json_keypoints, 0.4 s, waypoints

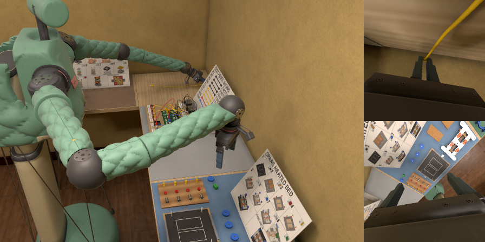R 730 -595 433, 0 0 -100, -65 -76 0, 110. L 1008 686 39, 79 -18 -59, 22 97 1, 11. Base. Camera 378 -1513 1246, 16 81 -56, 98 -19 2
{"right": {"points": [730.6, -595.1, 553.0, 772.3, -545.3, 433.0, 688.5, -644.6, 433.1]}, "left": {"points": [913.2, 706.8, 109.2, 1011.6, 700.6, 39.1, 1004.7, 670.7, 38.8]}, "base": [0.0, 0.0, 0.000]}

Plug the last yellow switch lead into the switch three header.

{"right": {"points": [729.4, -594.8, 554.1, 770.4, -544.6, 434.1, 687.9, -645.0, 434.2]}, "left": {"points": [870.9, 727.8, 215.9, 944.6, 691.1, 128.0, 933.3, 674.6, 127.8]}, "base": [0.0, 0.4, 0.000]}
